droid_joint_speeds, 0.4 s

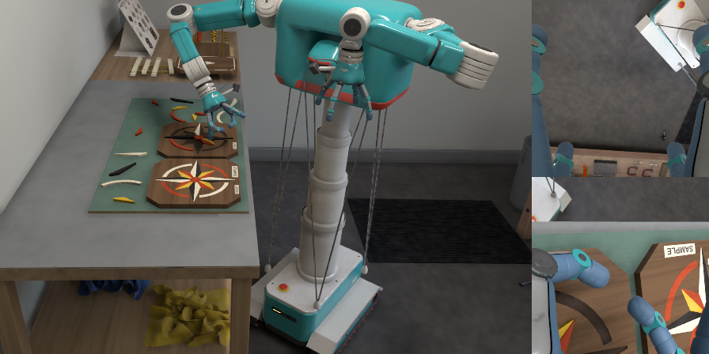R joints 43 72 -64 119 97 -41 47, 367 -198 93, 6 65 -76, 100 -9 0, 24, tips 0 -20 110, 96 0 109, 0 18 109, -93 0 111. L joints 79 58 -54 113 -81 103 -18, 405 207 292, 0 0 -100, 0 -100 0, 126, tips 0 73 123, 73 0 123, 0 -73 123, -73 0 123. Torso joints 541. Base. Camera 1548 732 793, -73 -47 -50, -57 82 5

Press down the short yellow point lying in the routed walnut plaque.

[-0.07, -0.05, 0.01, -0.07, 0.08, 0.05, -0.14, 0.80, 0.000, 0.002, 0.000, 0.001, 0.000, 0.001, 0.000, 0.000, -0.001, 0.002, 0.000, 0.002, 0.00, -0.01, 0.00, -0.01, 0.00, 0.00, 0.00, 0.00, 0.000, 0.000, 0.000, 0.000, 0.000, 0.000, 0.000, 0.000, 0.000, 0.000, 0.000, 0.000, 0.000, 0.000, 0.000, 0.000]
